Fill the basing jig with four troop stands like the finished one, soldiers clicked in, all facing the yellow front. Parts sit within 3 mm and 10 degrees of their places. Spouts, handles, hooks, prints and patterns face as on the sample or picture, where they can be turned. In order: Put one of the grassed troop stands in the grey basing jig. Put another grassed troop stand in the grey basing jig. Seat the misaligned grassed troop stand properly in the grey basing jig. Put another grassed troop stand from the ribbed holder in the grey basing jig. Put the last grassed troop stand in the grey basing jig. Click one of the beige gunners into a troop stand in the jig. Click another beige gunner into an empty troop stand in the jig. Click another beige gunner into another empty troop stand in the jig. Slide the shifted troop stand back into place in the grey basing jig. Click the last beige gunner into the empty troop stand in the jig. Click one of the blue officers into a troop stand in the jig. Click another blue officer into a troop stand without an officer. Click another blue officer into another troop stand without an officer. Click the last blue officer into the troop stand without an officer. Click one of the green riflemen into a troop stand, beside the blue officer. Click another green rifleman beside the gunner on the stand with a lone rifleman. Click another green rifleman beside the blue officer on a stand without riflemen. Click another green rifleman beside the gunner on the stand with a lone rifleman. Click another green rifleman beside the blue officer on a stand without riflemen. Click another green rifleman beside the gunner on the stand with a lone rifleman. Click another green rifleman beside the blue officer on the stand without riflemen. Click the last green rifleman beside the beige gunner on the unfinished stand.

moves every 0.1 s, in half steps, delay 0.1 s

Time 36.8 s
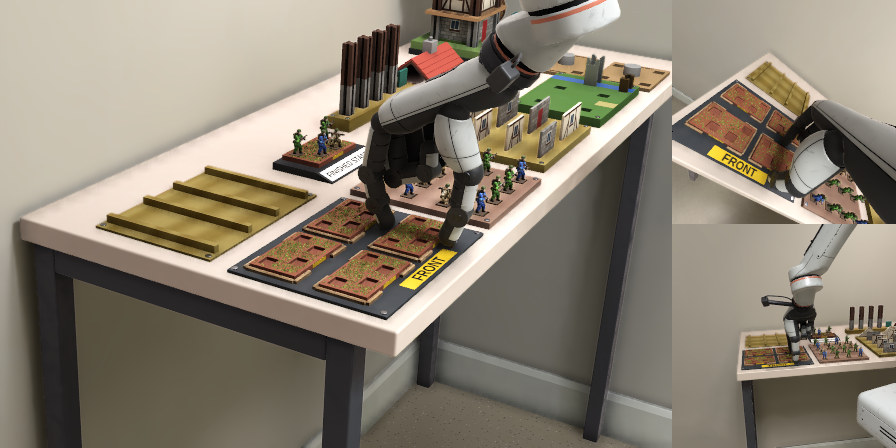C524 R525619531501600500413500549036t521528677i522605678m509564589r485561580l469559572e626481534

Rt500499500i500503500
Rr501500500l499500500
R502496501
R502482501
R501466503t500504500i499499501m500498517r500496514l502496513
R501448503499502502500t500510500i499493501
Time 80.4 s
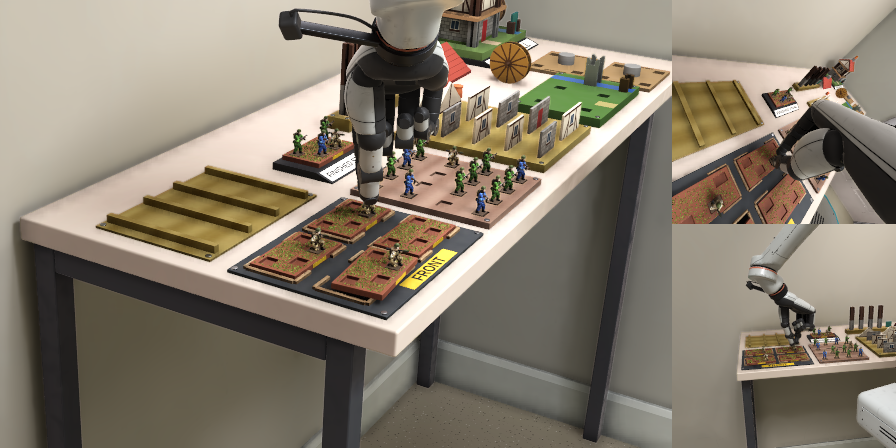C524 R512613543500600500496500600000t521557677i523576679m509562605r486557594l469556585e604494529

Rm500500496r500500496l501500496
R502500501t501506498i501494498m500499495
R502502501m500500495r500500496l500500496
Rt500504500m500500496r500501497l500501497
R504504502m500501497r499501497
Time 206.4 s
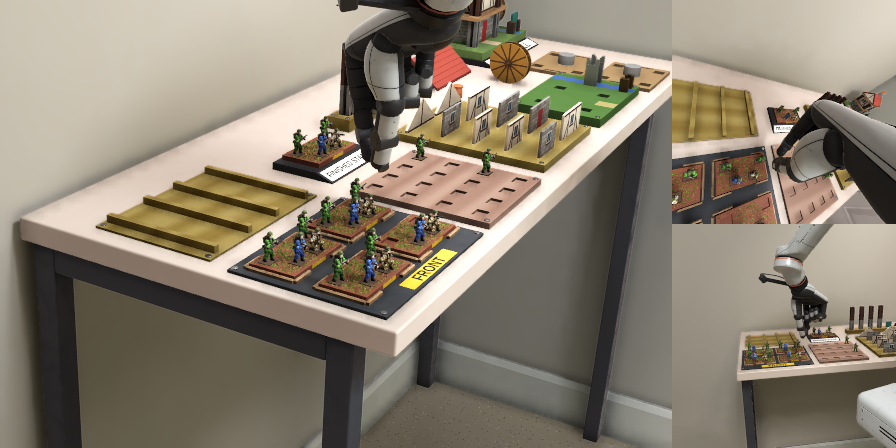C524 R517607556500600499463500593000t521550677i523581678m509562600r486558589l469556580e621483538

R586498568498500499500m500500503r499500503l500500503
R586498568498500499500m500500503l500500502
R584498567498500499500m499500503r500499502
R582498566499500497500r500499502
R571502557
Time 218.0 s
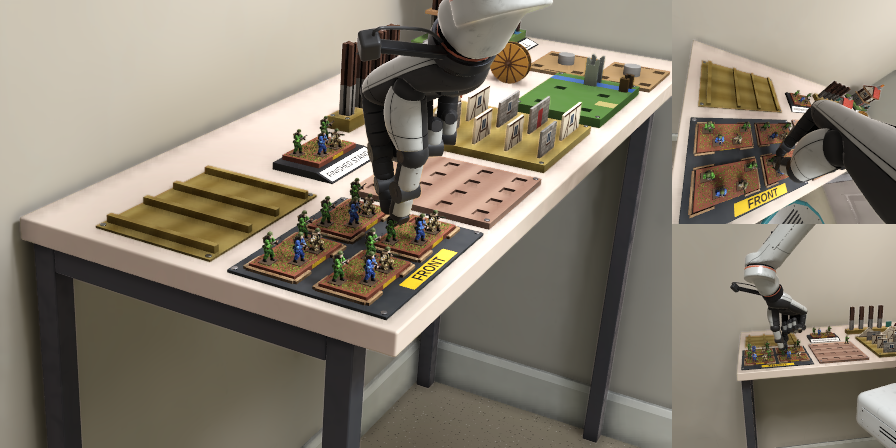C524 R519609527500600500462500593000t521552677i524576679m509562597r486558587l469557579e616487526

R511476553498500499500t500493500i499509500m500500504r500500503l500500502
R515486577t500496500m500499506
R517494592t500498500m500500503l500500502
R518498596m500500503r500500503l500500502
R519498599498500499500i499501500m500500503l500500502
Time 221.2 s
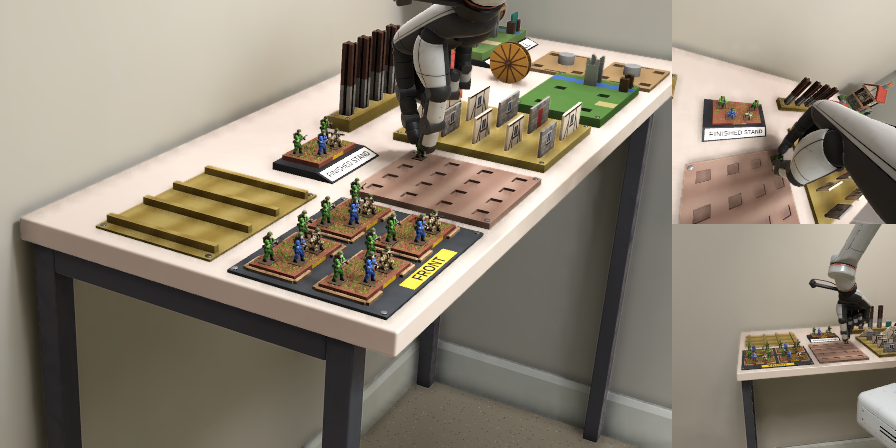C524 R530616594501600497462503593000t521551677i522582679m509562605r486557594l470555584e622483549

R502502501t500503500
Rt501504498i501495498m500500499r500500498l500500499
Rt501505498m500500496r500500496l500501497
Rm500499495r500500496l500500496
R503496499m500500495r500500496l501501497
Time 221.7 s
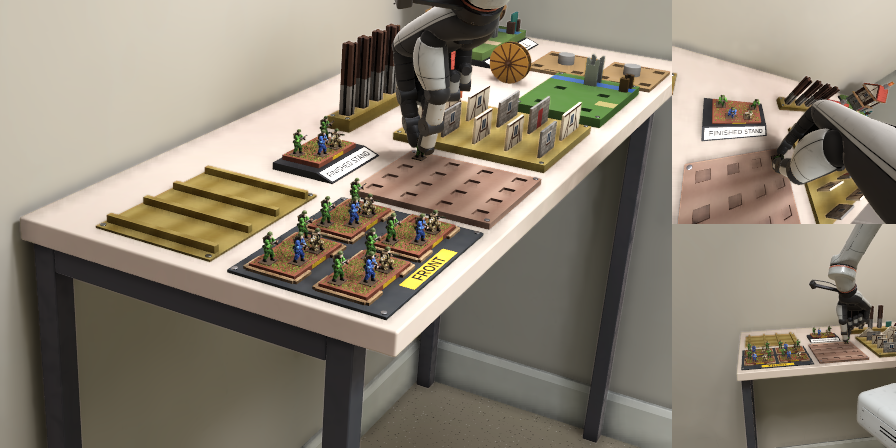C524 R530616594501600497462503592000t521552677i523580678m509561601r486557590l470556581e622483549

R503482499m500500496r500501497l500501497
R501466498
R500448491m500500498r499501498
R500442480
R499458453
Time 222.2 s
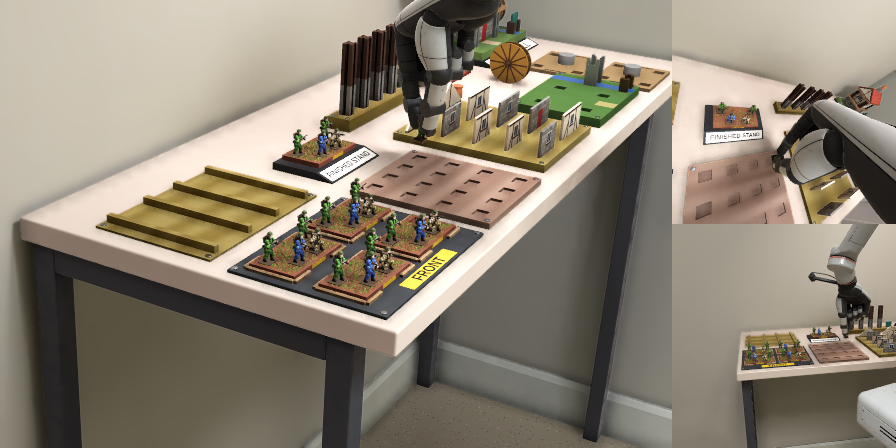C524 R530606591501600497462503593000t521552677i523580678m509562597r486558587l469557578e628480547

R497482426
R495494405498502499500
R496500399
R496500395498502499500
R495500392
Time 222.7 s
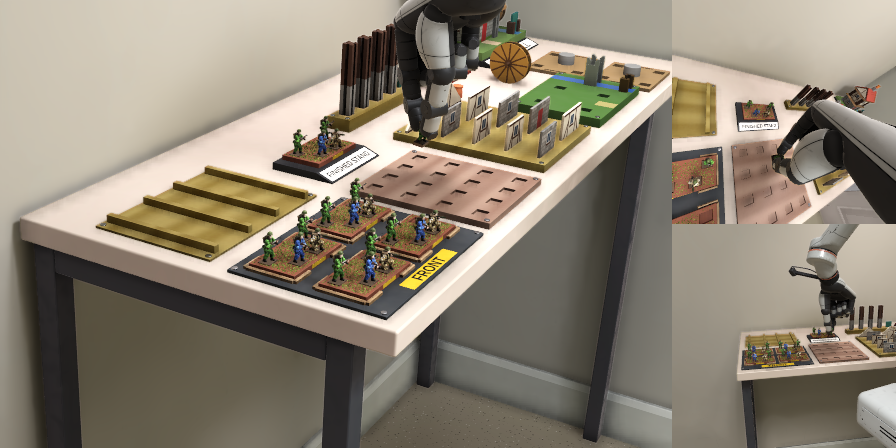C524 R528603564500600497464503593000t521552677i523580678m509562597r486558587l469557578e630479541

R496500395499502497500
R497502397
R495502414
R498500437
R500500462497500501500
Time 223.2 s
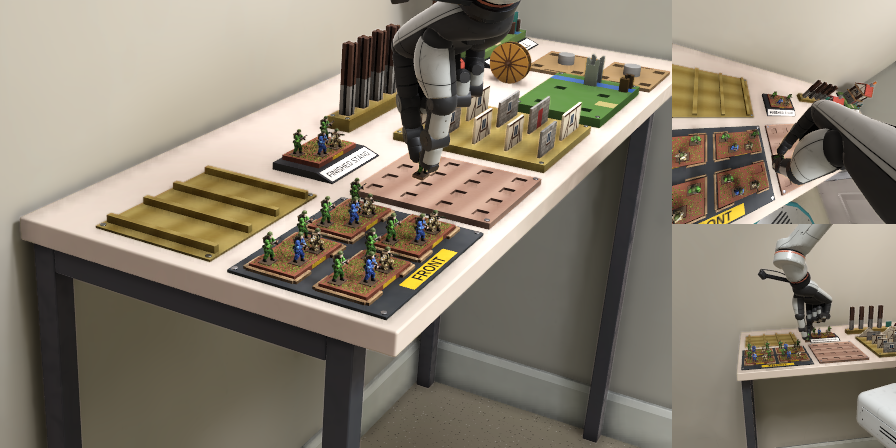C524 R527604542501600498465503594000t521552677i523580678m509562597r486558587l469557578e626481534

R500500485
hold
R502500501
R502500501498500499500
hold
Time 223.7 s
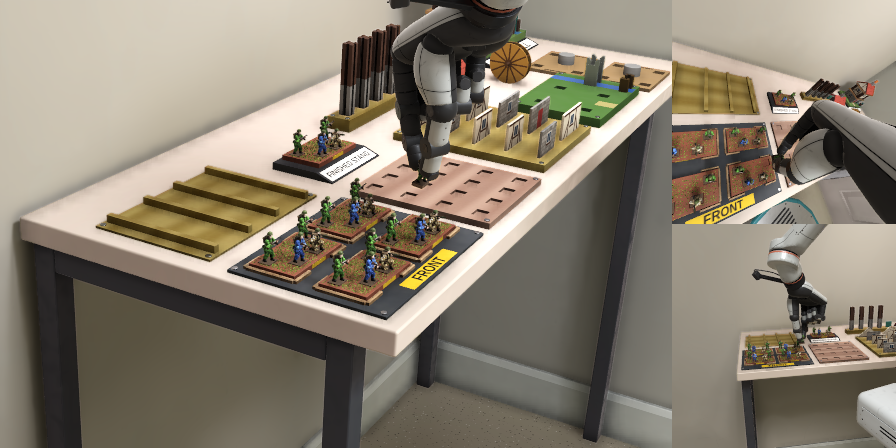C524 R527604539501600497465504594000t521552677i523580678m509562597r486558587l469557578e626481533

hold
hold
hold
R503498503
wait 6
R499514506489500495500
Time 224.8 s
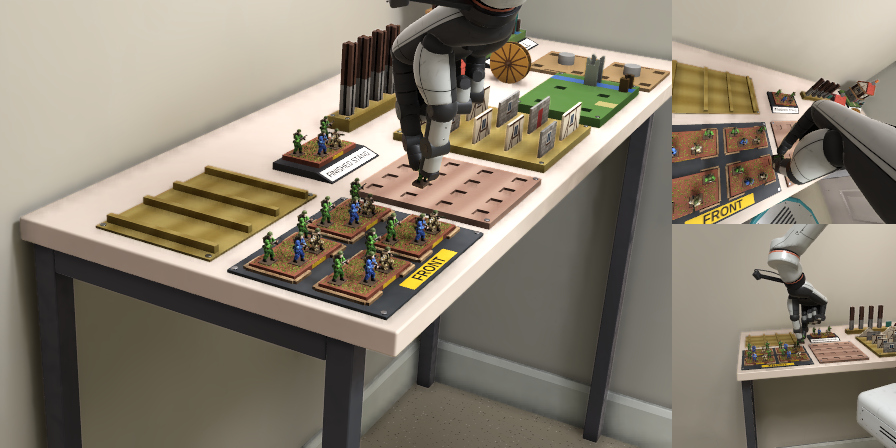C524 R527604540501600497465504594000t521552677i523580678m509562597r486558587l469557578e626481533

R496530509479500493500
R497536507485500495500
R499530502
R502522501
R504516502
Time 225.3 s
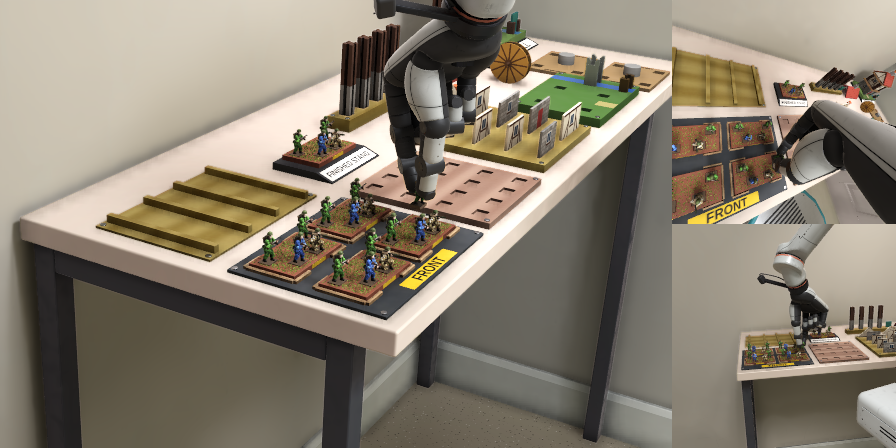C524 R526612540505599487466514593000t521552677i523580678m509562597r486558587l469557578e621483534

R502512501
R502508501
hold
hold
hold
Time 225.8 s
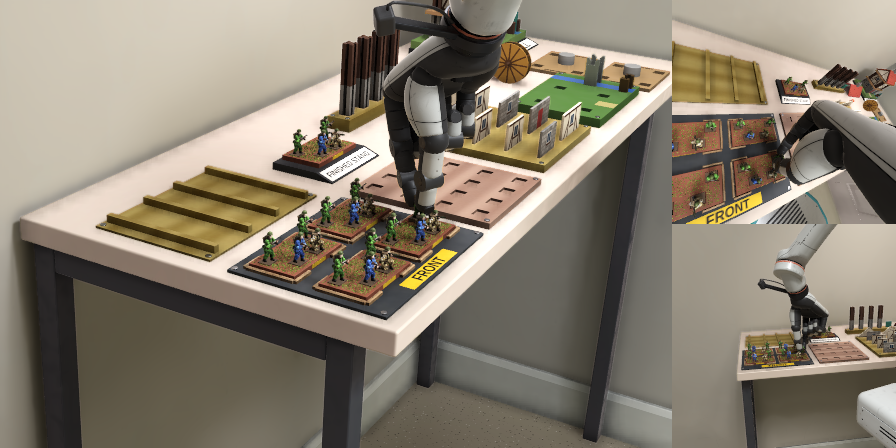C524 R526614540505599487465514593000t521552677i523580678m509562597r486558587l469557578e620483534

Rt501502499i500498499
Rt501500500i500499500
R502500501t500499500i500501500
Rt500499500i500502500
Rt500498500i500503500
Rt500497500i500503500
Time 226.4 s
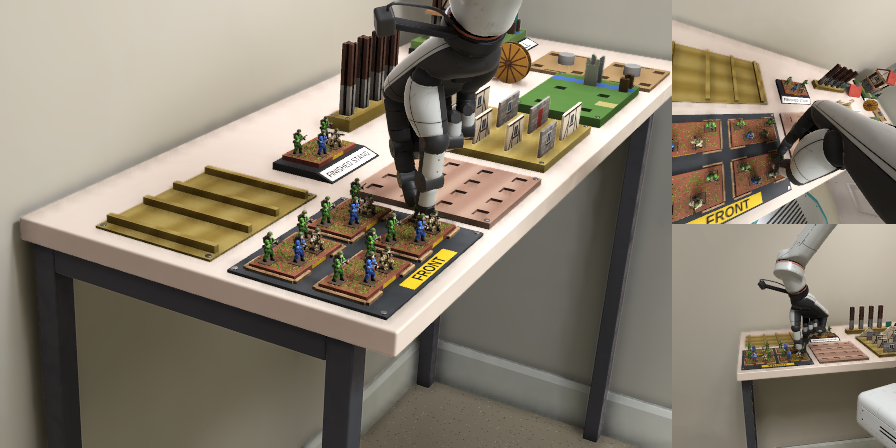C524 R526615540505599487465514593001t522550677i523582678m509562597r486558587l469557578e620484534

Ri499504500m500500501r500500501l500500501
Rm500500503r500500503l500500502
hold
Rm500500503r500500503l501500502
R503492499507498503500l501499501
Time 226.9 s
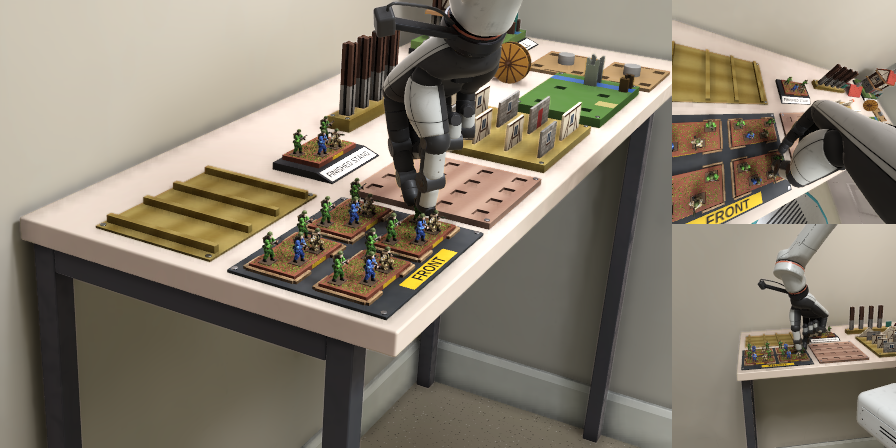C524 R526615540505599487465514593005t522548677i522586678m509562600r486558590l469557581e620484534

R505480498521494507500l501499501
R507480494522494510500t500506500i501494500m499500504r500499503l501499504
R504490495513496506500
Rt500506500i501494500r500500502
Rt499505500i500494500m500500501
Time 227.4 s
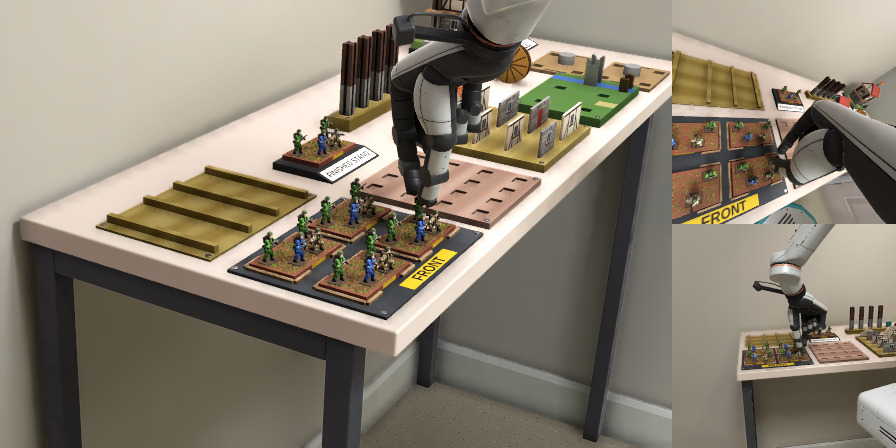C524 R527612540500600500462500592000t522553677i523581679m508562605r486557594l470556585e622483532

R504500502t499505500i500494500
R504500502t500505500i500494500
R504504502t501504498i501496498m500500499r500500499l500500499
R504510502i501496498m500500496r500500496l500500496
R504512502i501498498m500500495
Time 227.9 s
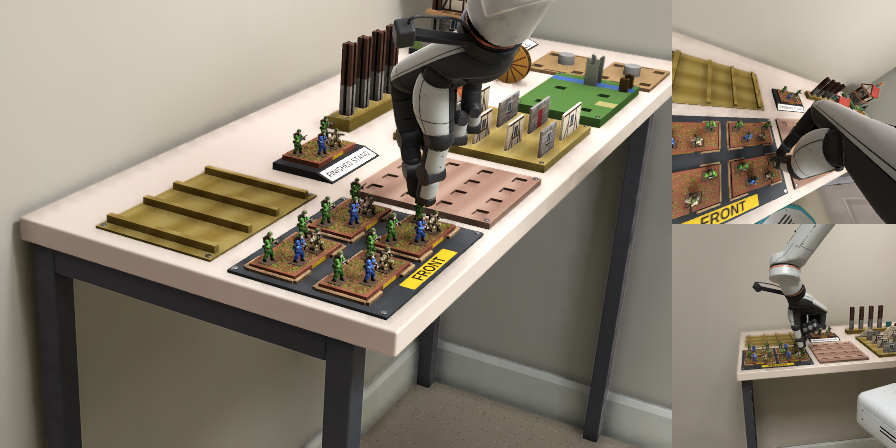C524 R527612540500600500462500592000t521554677i523574679m509562605r486557593l470556584e621483532

Ri500500499m500500495r500500496l501501496
Ri500500499m500500496r500501497l501501497
hold
R506510501r500501498l500500498
R506506501t500503499r500500499l500500499
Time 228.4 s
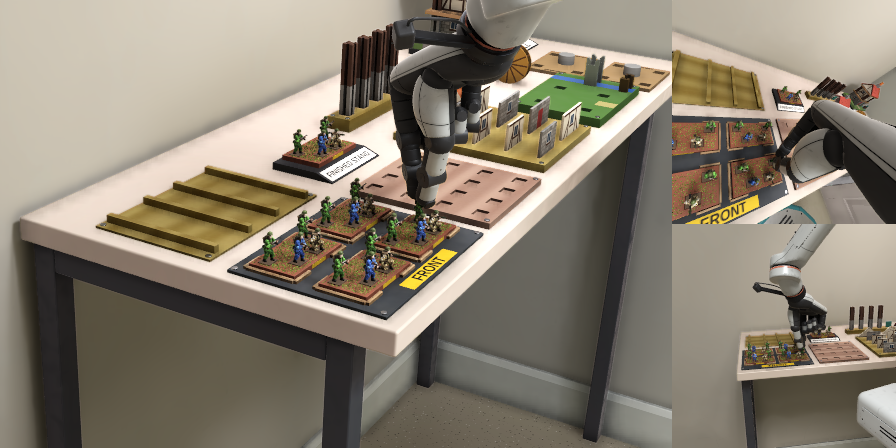C524 R527612540500600500462500592000t521553677i524573678m509562598r486558587l470557578e621483532

R504502500t500501500m500500501r500500501l500500501
R506492501t500499500i500501500
R505482503500500500500t500498500i500502501r500500501
R509464513t500500499i500502501
R513442530t500499500i499507502m500500501r500500501l501500501
R517426550t500494500i498512501m500500504r500500503l500500502
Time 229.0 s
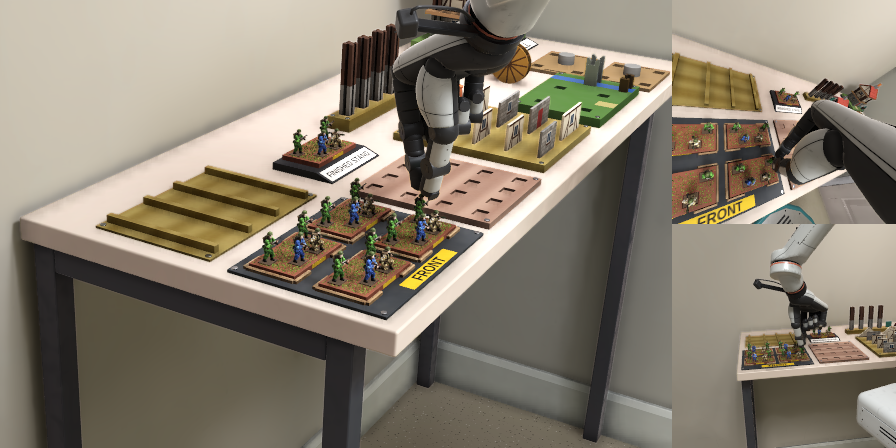C524 R528607542500600500462500592000t521551677i524574679m509562599r486558588l469557580e627480534

R520422562t500489500i498515500m500500505l501499503
R520430558t500485500i499511498m500500503r500500503l500499503
R516438542t500483500i499517499m500500503r500500503
R509454524t500482500i499519500l500500502
R502476510t500482499i499521500
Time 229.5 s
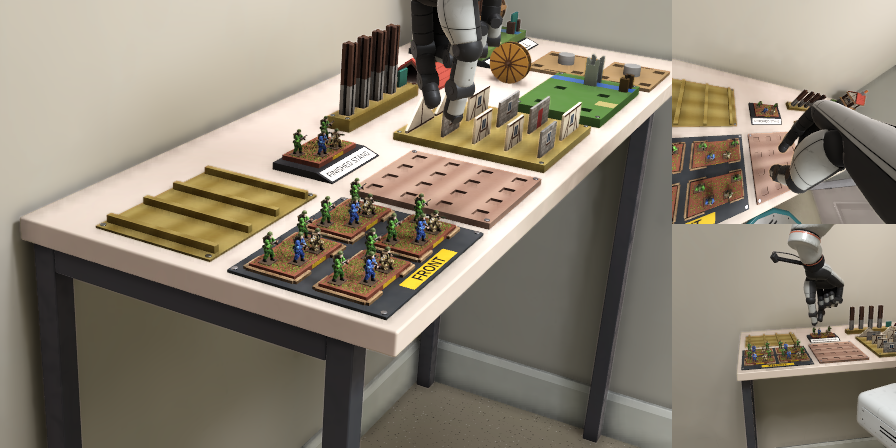C524 R533587556500600499462500592029t521530677i522598678m509562605r486557593l469556584e642477539

Rt500482500i499518500
R500498500t500483500i499517500
Rt500483500i500517500
Rt500483500i500517500
R502500501t501484500i501517500
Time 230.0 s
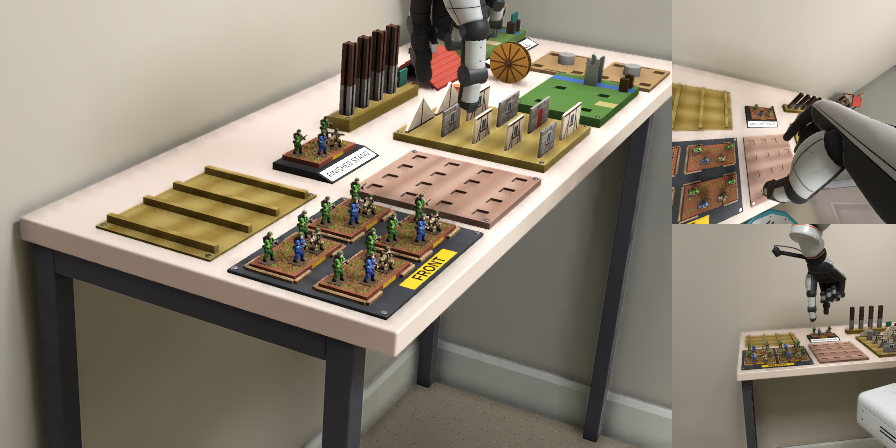C524 R532586556500600500462500592072t521502677i521627678m509562605r486557594l469556585e642477539

Rt500483499i500516500
Rt500488498i500515498
hold
hold
hold
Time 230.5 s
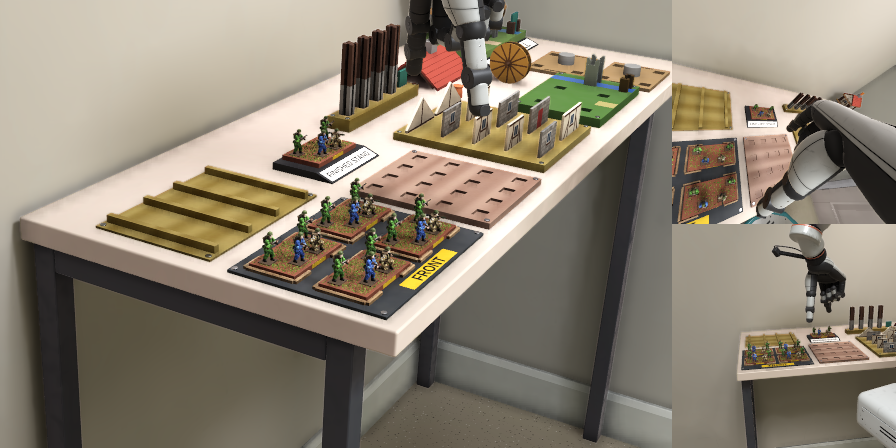C524 R532586556500600500462500592100t521484675i521648676m509562605r486557594l469556585e642477539

hold
hold
hold
hold
hold
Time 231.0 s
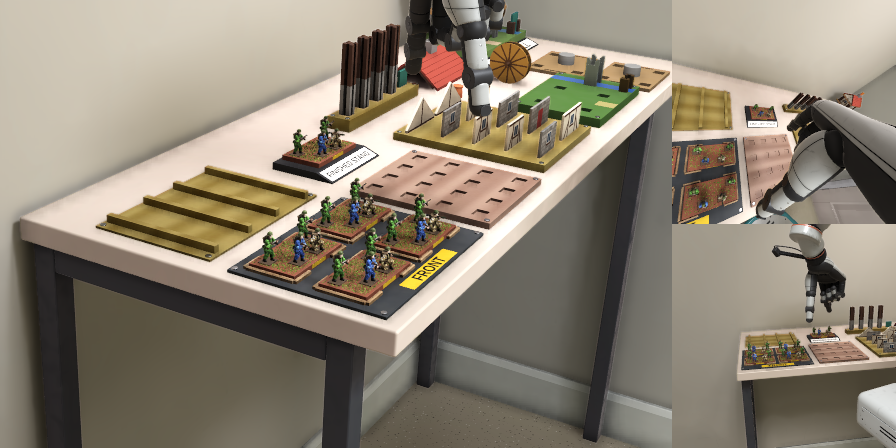C524 R532586556500600500462500592100t521484675i521648676m509562605r486557594l469556585e642477539

hold
hold
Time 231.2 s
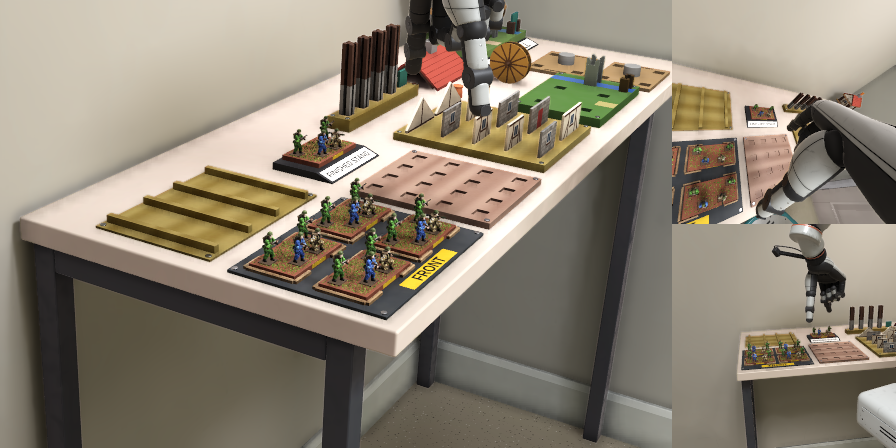C524 R532586556500600500462500592100t521484675i521648676m509562605r486557594l469556585e642477539

hold
hold
hold
hold
hold
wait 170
done
